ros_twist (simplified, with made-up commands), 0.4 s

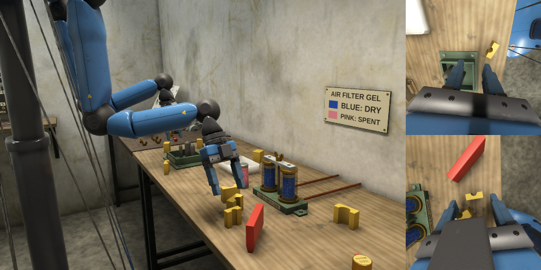R 333 -492 108, 0 -44 -90, -100 1 0, 69. L 406 1 151, 10 -7 -99, -94 31 -12, 39. Base. Camera -126 -1165 451, 48 84 -23, 86 -51 -5

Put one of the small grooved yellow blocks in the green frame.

right_twist: {linear: {x: 0.000, y: 0.000, z: -0.003}, angular: {x: 0.00, y: 0.00, z: 0.00}}
right_gripper: {position: 0.069}
left_twist: {linear: {x: -0.069, y: 0.027, z: -0.087}, angular: {x: 0.17, y: 0.18, z: -0.51}}
left_gripper: {position: 0.039}
cmd_vel: {linear: {x: 0.000, y: 0.000}, angular: {z: 0.000}}
